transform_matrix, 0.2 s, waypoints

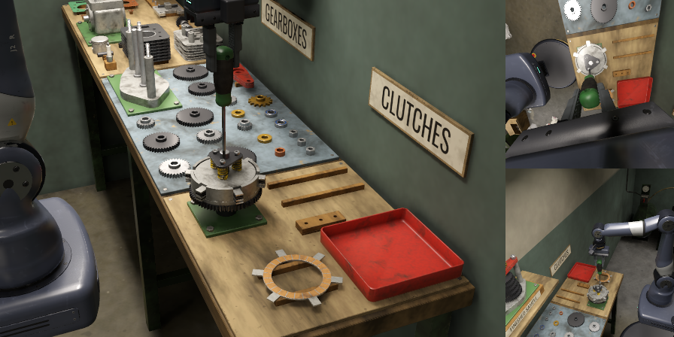R 434 81 316, -1 -1 -100, 99 12 -1, 31. Base. Camera 83 -880 715, 33 79 -51, 92 -39 0
matrix: -0.124 0.992 -0.008 0.434 0.992 0.124 -0.005 0.081 -0.004 -0.009 -1.000 0.316; gripper: 0.031
base: 0.000 0.000 0.000

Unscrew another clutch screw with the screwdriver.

matrix: 0.372 0.928 -0.010 0.434 0.928 -0.373 -0.007 0.080 -0.010 -0.007 -1.000 0.315; gripper: 0.021
